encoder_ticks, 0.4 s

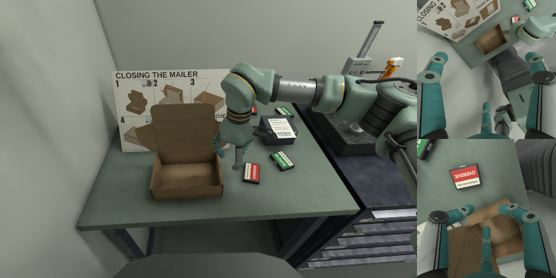R joints 92 25 -91 100 -123 108 95, 492 -84 126, 0 0 -100, -57 82 0, 51, tips 0 -34 147, 29 17 147, -29 17 147. L joints 142 -1 -134 31 -98 159 -134, 506 98 543, 0 0 -100, 0 -100 0, 142, tips 0 82 147, 71 -41 147, -71 -41 147. Torso joints 432. Base. Camera 110 -2 571, 72 -2 -69, -2 -100 0
3094,2333,1009,3181,647,3280,3128,51,0,-34,147,29,17,147,-29,17,147,3668,2035,524,2402,928,3856,526,142,0,82,147,71,-41,147,-71,-41,147,432,0,0,2048

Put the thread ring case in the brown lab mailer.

3049,2422,1009,3187,616,3259,3207,82,0,-49,147,42,25,147,-43,25,147,3668,2035,524,2402,928,3857,525,142,0,82,147,71,-41,147,-71,-41,147,432,0,0,2048
